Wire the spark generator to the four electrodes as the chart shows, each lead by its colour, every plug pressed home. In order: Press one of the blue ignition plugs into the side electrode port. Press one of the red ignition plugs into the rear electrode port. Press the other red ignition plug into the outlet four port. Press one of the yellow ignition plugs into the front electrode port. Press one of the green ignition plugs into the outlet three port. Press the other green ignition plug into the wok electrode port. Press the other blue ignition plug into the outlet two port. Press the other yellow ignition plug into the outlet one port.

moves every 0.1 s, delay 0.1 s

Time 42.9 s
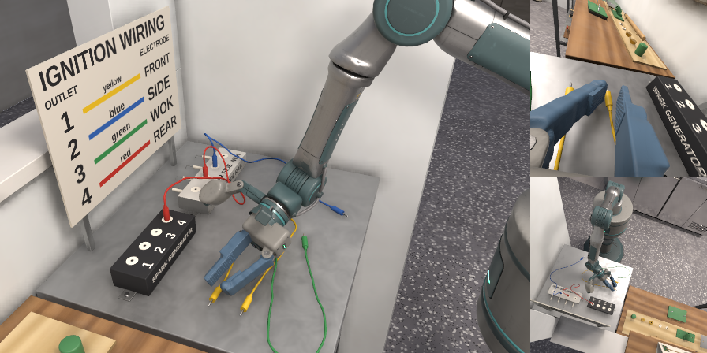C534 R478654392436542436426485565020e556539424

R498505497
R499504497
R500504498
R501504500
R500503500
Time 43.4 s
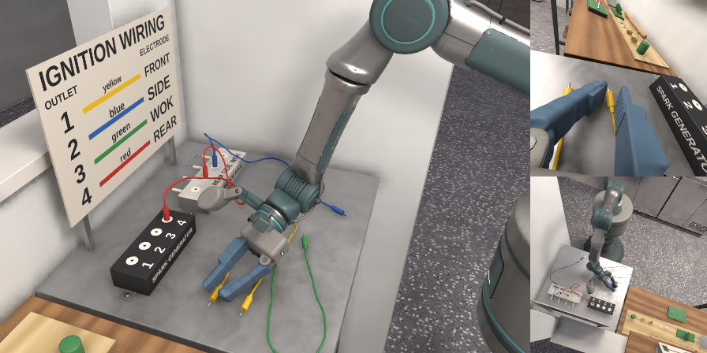C534 R477656390435542436426485566020e555541423

R500503500500500500480
hold
hold
hold
hold
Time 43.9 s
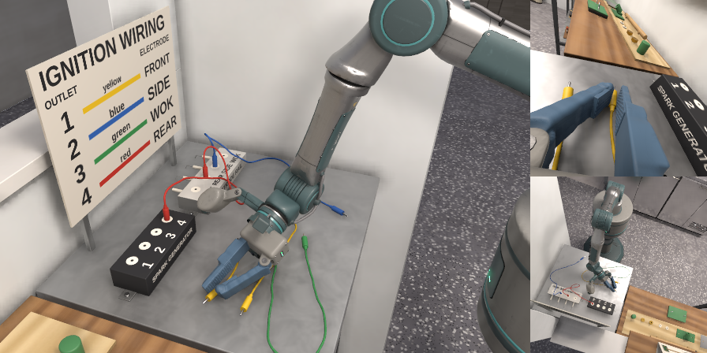C534 R477656390436541436426486565010e555542423

hold
R500493503503498499500
R500484505506494498500
R501474510511488496500
R502472516515483494500
R500473522518481493500
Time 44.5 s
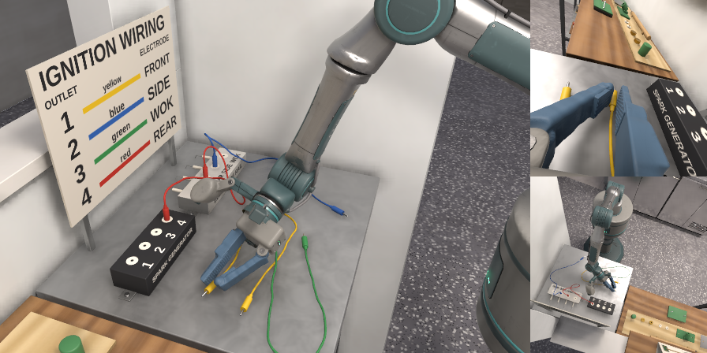C534 R476653391440546435422484561010e557536423

R499476526519480493500
R498478529519480494500
R498480531519481496500
R497482532520481497500
R497482533520481498500
